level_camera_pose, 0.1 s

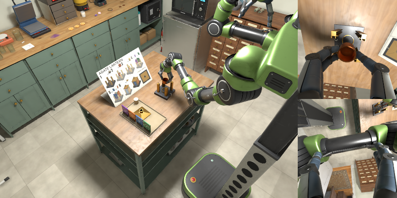R 512 473 949, 0 100 0, -66 0 76, 126, tips 0 -75 146, 12 74 147, -12 74 147. L 97 1019 1119, 2 100 -2, -80 3 60, 36, tips 0 27 145, 12 -27 147, -12 -26 146. Base. Camera 2025, -2 74 67, 100 3 0
R628618487500600500434500576126t500500500i500500500m500500500 L524755530502600498420503560036t500500500i500500500m500500500 B500500500

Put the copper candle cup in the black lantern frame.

R628618487500600500434500575126 L524759530502600498420503560021t500489497i500510498m500508498
